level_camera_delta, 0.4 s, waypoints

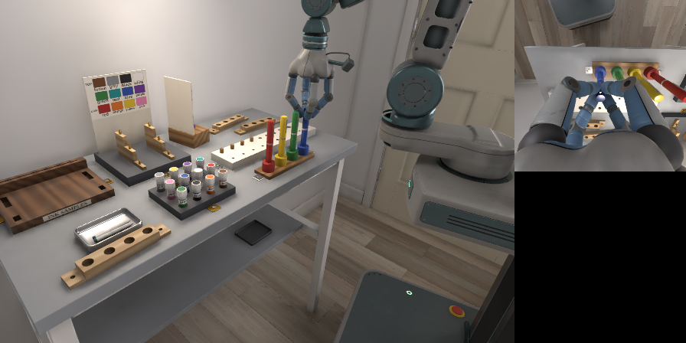R 141 277 841, 0 100 0, -100 0 -4, 9, tips 0 -13 156, 14 0 157, 0 15 157, -14 0 157. Base. Camera 408, 2 48 88, 100 -4 0

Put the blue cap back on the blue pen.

R499498500500500500491t500501500i500500499m500501500r499500500 B500500500
